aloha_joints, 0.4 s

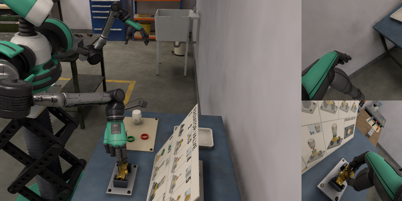R joints 105 56 -115 108 -118 96 -48, 483 -322 98, 1 0 -100, 21 -98 0, 15, tips 13 32 124, 24 61 125, 6 63 124, -10 42 56, -22 42 51. L joints 31 47 25 118 54 -115 5, 419 424 299, 0 0 -100, -100 0 0, 96, tips 15 12 123, 21 -106 124, 4 -106 125, -13 -107 122, -28 -104 102. Torso joints 272. Base. Camera 666 -1027 726, -10 87 -48, 99 11 0
[0.547, 0.816, 0.433, 2.053, 0.935, -2.007, 0.091, 1.00, 0.015, 0.012, 0.123, 0.021, -0.106, 0.124, 0.004, -0.106, 0.125, -0.013, -0.107, 0.122, -0.028, -0.104, 0.102, 1.839, 0.973, -2.008, 1.879, -2.064, 1.678, -0.841, 0.15, 0.013, 0.032, 0.124, 0.024, 0.061, 0.125, 0.006, 0.063, 0.124, -0.010, 0.042, 0.056, -0.022, 0.042, 0.051, 0.272, 0.000, 0.000, 0.000]

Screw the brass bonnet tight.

[0.547, 0.816, 0.432, 2.053, 0.935, -2.006, 0.092, 1.00, 0.015, 0.012, 0.123, 0.021, -0.106, 0.124, 0.004, -0.106, 0.125, -0.013, -0.107, 0.122, -0.028, -0.104, 0.102, 1.781, 0.749, -1.978, 1.443, -1.594, 1.887, -0.242, 0.00, 0.018, 0.051, 0.117, 0.022, 0.052, 0.122, 0.006, 0.054, 0.121, -0.010, 0.043, 0.056, -0.022, 0.042, 0.051, 0.273, 0.000, 0.000, 0.000]
